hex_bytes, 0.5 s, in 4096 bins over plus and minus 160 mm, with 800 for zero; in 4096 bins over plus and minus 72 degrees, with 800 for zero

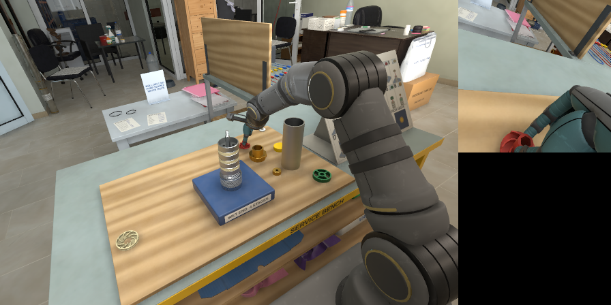R 24 448 741, -28 96 6, 20 0 98, 5, tips 13 26 104, 13 49 105, 6 37 55. Base. Camera 1273, -4 56 83, 100 7 0

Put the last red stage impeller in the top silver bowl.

95D5833658197FF7A1FFF80080080080080080080180E7EE800800800
